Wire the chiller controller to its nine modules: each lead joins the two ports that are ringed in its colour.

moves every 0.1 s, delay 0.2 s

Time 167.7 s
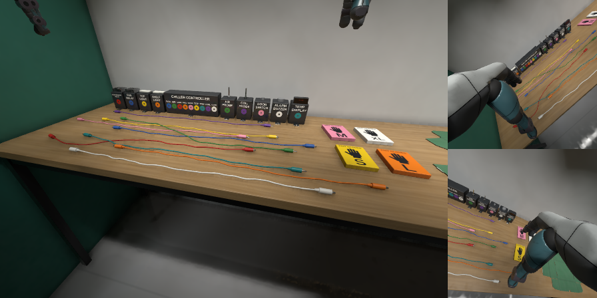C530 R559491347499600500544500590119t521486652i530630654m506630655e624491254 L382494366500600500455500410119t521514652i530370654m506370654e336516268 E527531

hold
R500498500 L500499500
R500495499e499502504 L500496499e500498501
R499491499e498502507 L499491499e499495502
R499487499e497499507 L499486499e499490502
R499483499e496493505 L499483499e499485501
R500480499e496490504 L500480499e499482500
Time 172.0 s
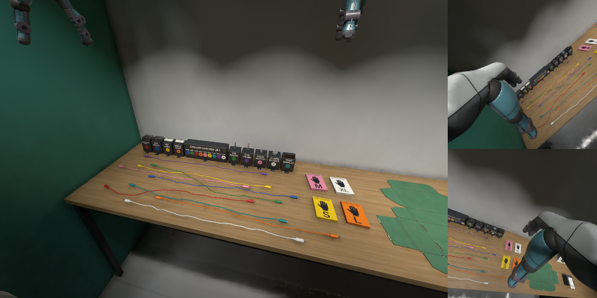C530 R571498371500600501544499590119t521486652i530630654m506630655e618519282 L394501389500600500455500410119t521514652i530370654m506370654e345514285 E527531

hold
hold
hold
R499498498
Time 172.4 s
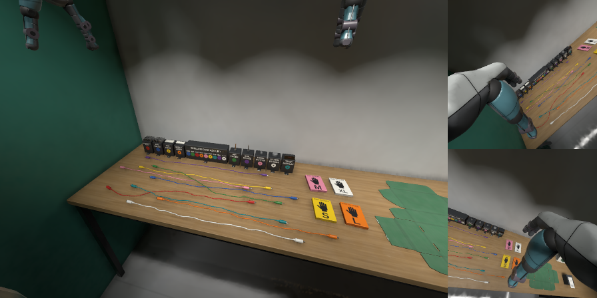C530 R572500371499600500544500590119t521486652i530630654m506630655e617521283 L394502390500600499455499411119t521514652i530370654m506370654e345515285 E527531

E495501
E476507
E445517
E410528
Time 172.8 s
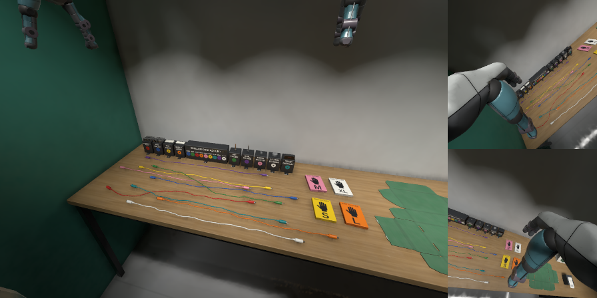C531 R568499373499600501542500591119t521486652i530630654m506630655e616521286 L391502388500600499457500410119t521514652i530370654m506370654e344515282 E526531

E380537
E363542
E361542
E375538
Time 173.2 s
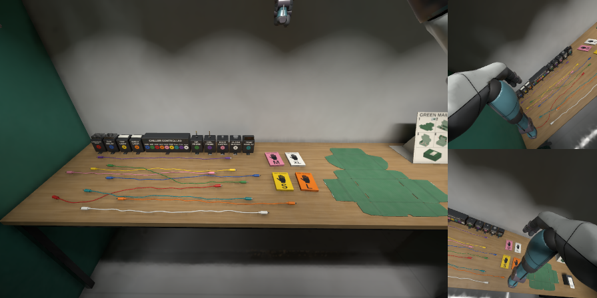C537 R515497387499600500508500600119t521486652i530630654m506630655e590519321 L343499340500600499491499400119t521514652i530370654m506370654e335512225 E506537

E403530
E440519
R500499500
hold
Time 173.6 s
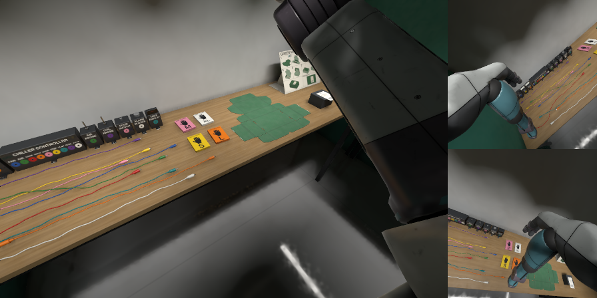C546 R433493372499600500457500590119t521486652i530630654m506630655e531515353 L308496245501600500542500409119t521514652i530370654m506370654e360509141 E475546

hold
hold
hold
hold
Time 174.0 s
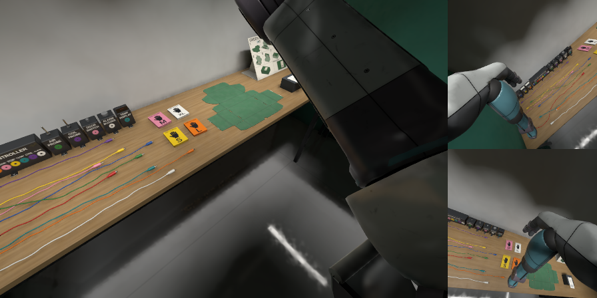C547 R428493369499600500454500589119t521486652i530630654m506630655e526515354 L308496237501600500546500411119t521514652i530370654m506370654e363508136 E473547

hold
Li499500500m500508500
Li496500500m500539493
Li493500499m501567467
Li493500499m502563446
Lm502535452
hold
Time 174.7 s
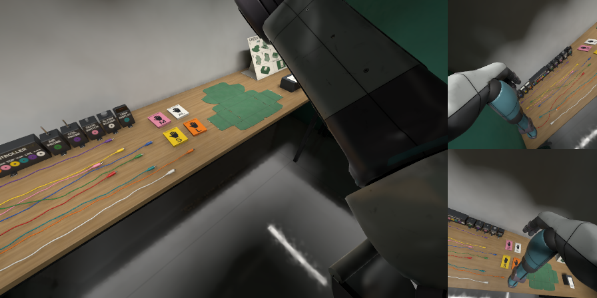C547 R428493369499600500454500589119t521486652i530630654m506630655e526515354 L308496237501600500546500411087t521514652i523371653m507441613e363508136 E473547

Lm501503491
Lm500501494
hold
hold
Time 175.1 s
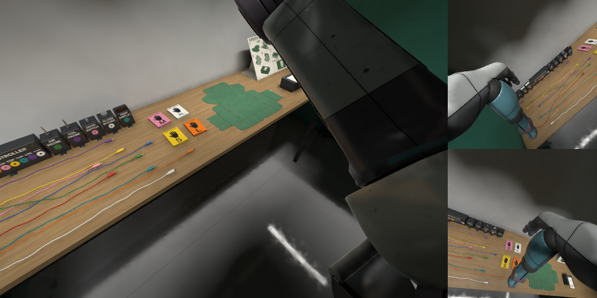C547 R428493369499600500454500589119t521486652i530630654m506630655e526515354 L308495237501600500546500411085t521514652i522371653m508446596e363508136 E473547

Ri499500500m500495500 Lm500500499
Ri496500500m500471496
Ri494500499m501438475
Ri493500499m502436452
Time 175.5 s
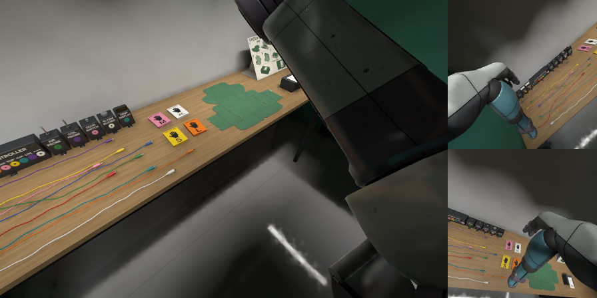C547 R428493369499600500454500589119t521486652i529629654m506621654e526515354 L308495237501600500546500411085t521514652i522371653m508446593e363508136 E473547

Rm502458448
Rm502483467
Rm501495488
Rm501498493
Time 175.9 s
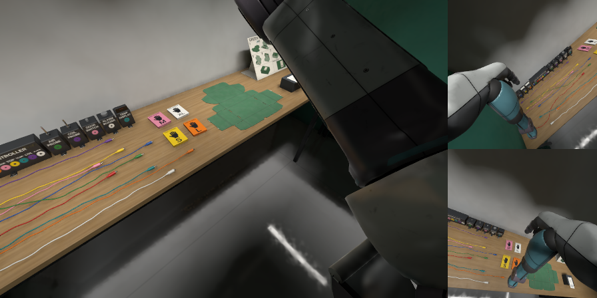C547 R428493369499600500454500589086t521486652i522629653m508556600e526515354 L308495237501600500546500411085t521514652i522371653m508446593e363508136 E473547

hold
hold
hold
R499499501
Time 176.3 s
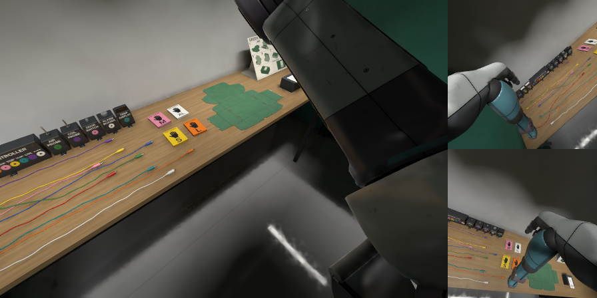C547 R428493369499600500454500589086t521486652i522630653m509554594e526515354 L308495237501600500546500411085t521514652i522371653m508446593e363508136 E473547

R499498503502499501500
R498497504504498502500
R497495506505497503500
R497493508506496503500
R496491510508495504500
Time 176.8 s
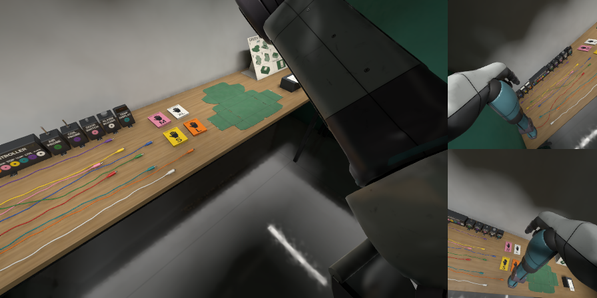C547 R427492370497600503452496588086t521486652i522630653m509554593e527515354 L308496237501600500546500411085t521514652i522371653m508446593e363508136 E473547

R496490511510495504500
R496488512512494505500
R495485513514493505500e508505503
R495482514516492505500e507505503
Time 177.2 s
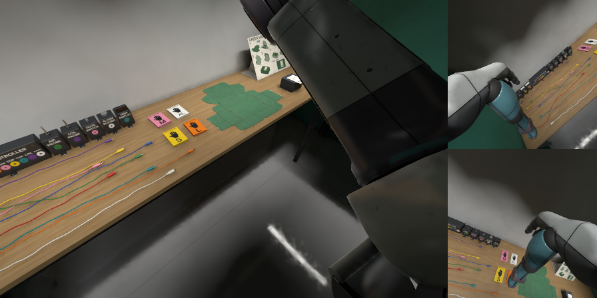C547 R425487376491598517446481582085t521486652i522630653m509554593e530515355 L308495237501600500546500411085t521514652i522371653m508446593e363508136 E473547

R496478514518492505500e509504503
R497475514520492505500e514505504
R498472513522492504500e515505504
R499470513525492504500e514506504
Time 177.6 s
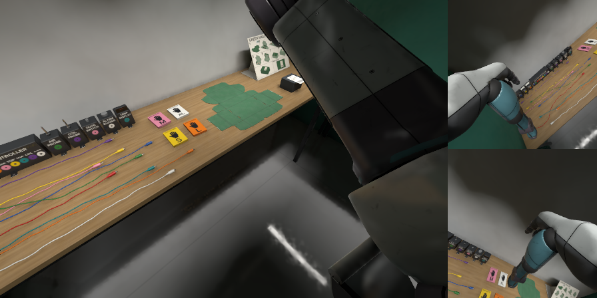C547 R423480382483592536440461570085t521486652i522629653m509554593e534517356 L308496238501600500546500411085t521514652i522371653m508446593e363509136 E473547

R500465511527492503500e515504503 L500499500
R500465509530492501500e515504503
R499468508533494499500
R496474507535495497500
